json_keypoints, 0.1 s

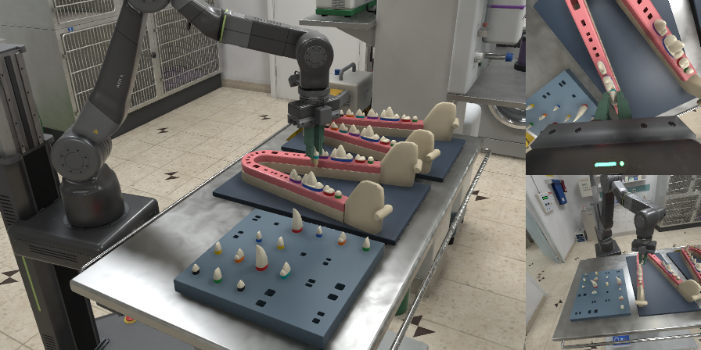R 605 142 1014, 0 0 -100, 61 79 0, 13. Base. Camera 907 -880 1494, -35 82 -45, 93 37 -5
{"arm": {"points": [604.8, 142.6, 1134.2, 594.7, 129.3, 1014.3, 614.8, 155.1, 1014.2]}, "base": [0.0, 0.0, 0.000]}

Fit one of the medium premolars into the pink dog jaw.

{"arm": {"points": [581.3, 196.5, 1126.4, 577.3, 186.8, 1006.5, 585.2, 205.2, 1006.4]}}
